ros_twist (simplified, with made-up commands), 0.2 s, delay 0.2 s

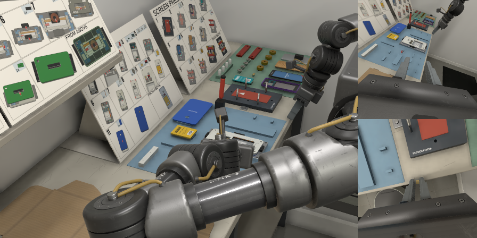R 333 -481 10, 35 1 -94, 2 -100 0, 13. L 359 9 144, 20 -88 -44, -98 -22 0, 40. Base. Camera 17 1048 823, 36 -79 -49, -90 -43 4

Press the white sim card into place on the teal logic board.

right_twist: {linear: {x: 0.007, y: -0.001, z: 0.012}, angular: {x: 0.00, y: 0.00, z: 0.00}}
right_gripper: {position: 0.010}
left_twist: {linear: {x: 0.000, y: 0.000, z: 0.000}, angular: {x: 0.00, y: 0.00, z: 0.00}}
left_gripper: {position: 0.040}
cmd_vel: {linear: {x: 0.000, y: 0.000}, angular: {z: 0.00}}
